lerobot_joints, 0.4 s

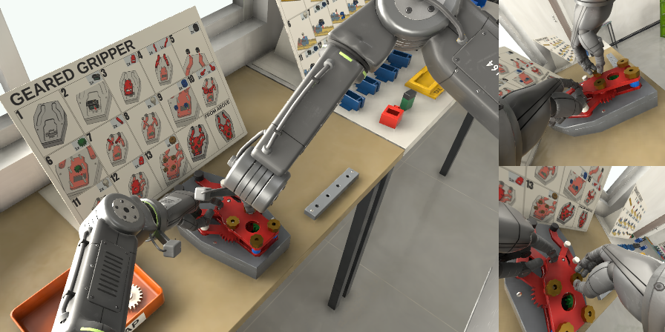R joints 119 9 -133 106 88 -78 146, 489 -93 81, 1 0 -100, 54 -84 0, 12, tips 11 30 103, 20 55 105, 4 54 105, -8 34 53, -19 33 48. L joints 80 26 -95 73 132 -48 -49, 539 -15 53, -21 -27 -94, -21 95 -22, 0, tips 28 -65 79, 25 -94 101, 5 -34 54, -8 -31 49, -19 -31 46. Torso joints 605. Base. Camera 199 316 701, 40 -56 -72, -80 -59 1
{"right_j1.pos": 119.5, "right_j2.pos": 8.6, "right_j3.pos": -133.0, "right_j4.pos": 106.3, "right_j5.pos": 88.1, "right_j6.pos": -78.1, "right_j7.pos": 146.4, "right_grip.pos": 15, "right_thumb_x.pos": 11.5, "right_thumb_y.pos": 29.9, "right_thumb_z.pos": 102.5, "right_index_x.pos": 20.3, "right_index_y.pos": 55.2, "right_index_z.pos": 105.4, "right_middle_x.pos": 4.5, "right_middle_y.pos": 54.4, "right_middle_z.pos": 105.2, "right_ring_x.pos": -8.3, "right_ring_y.pos": 34.2, "right_ring_z.pos": 53.4, "right_little_x.pos": -18.5, "right_little_y.pos": 33.1, "right_little_z.pos": 48.4, "left_j1.pos": 80.3, "left_j2.pos": 25.8, "left_j3.pos": -94.8, "left_j4.pos": 73.0, "left_j5.pos": 132.4, "left_j6.pos": -48.2, "left_j7.pos": -49.3, "left_grip.pos": 0, "left_thumb_x.pos": 27.8, "left_thumb_y.pos": -65.3, "left_thumb_z.pos": 79.2, "left_index_x.pos": 24.9, "left_index_y.pos": -93.5, "left_index_z.pos": 101.0, "left_middle_x.pos": 4.5, "left_middle_y.pos": -33.9, "left_middle_z.pos": 53.7, "left_ring_x.pos": -8.3, "left_ring_y.pos": -31.3, "left_ring_z.pos": 49.5, "left_little_x.pos": -18.6, "left_little_y.pos": -31.3, "left_little_z.pos": 45.8, "t1.pos": 605.2, "forward.pos": 0.0, "left.pos": 0.0, "turn_left.pos": 0.0}

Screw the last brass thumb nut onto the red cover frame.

{"right_j1.pos": 118.9, "right_j2.pos": 8.3, "right_j3.pos": -133.3, "right_j4.pos": 106.3, "right_j5.pos": 87.7, "right_j6.pos": -77.9, "right_j7.pos": 146.8, "right_grip.pos": 32, "right_thumb_x.pos": 12.4, "right_thumb_y.pos": 19.8, "right_thumb_z.pos": 104.8, "right_index_x.pos": 20.7, "right_index_y.pos": 58.0, "right_index_z.pos": 105.0, "right_middle_x.pos": 5.5, "right_middle_y.pos": 58.5, "right_middle_z.pos": 105.0, "right_ring_x.pos": -8.2, "right_ring_y.pos": 34.2, "right_ring_z.pos": 54.9, "right_little_x.pos": -17.6, "right_little_y.pos": 33.2, "right_little_z.pos": 49.6, "left_j1.pos": 80.6, "left_j2.pos": 25.5, "left_j3.pos": -95.3, "left_j4.pos": 73.0, "left_j5.pos": 131.9, "left_j6.pos": -48.1, "left_j7.pos": -48.7, "left_grip.pos": 0, "left_thumb_x.pos": 27.7, "left_thumb_y.pos": -65.9, "left_thumb_z.pos": 79.8, "left_index_x.pos": 23.9, "left_index_y.pos": -91.7, "left_index_z.pos": 102.4, "left_middle_x.pos": 4.5, "left_middle_y.pos": -33.8, "left_middle_z.pos": 53.5, "left_ring_x.pos": -7.9, "left_ring_y.pos": -31.5, "left_ring_z.pos": 49.8, "left_little_x.pos": -18.3, "left_little_y.pos": -31.4, "left_little_z.pos": 46.3, "t1.pos": 604.6, "forward.pos": 0.1, "left.pos": 0.0, "turn_left.pos": 0.0}
